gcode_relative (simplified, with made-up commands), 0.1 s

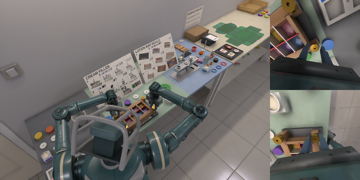R 426 -320 73, 0 0 -100, -81 -58 0, 28. L 429 -37 74, 0 0 -100, 27 96 0, 38. Base. Camera -265 -69 1056, 67 -12 -73, -22 -97 -5

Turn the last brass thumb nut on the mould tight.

T1 G91 G1 X0.0 Y0.0 Z0.0 A0.0 B0.0 C0.0 S38.1
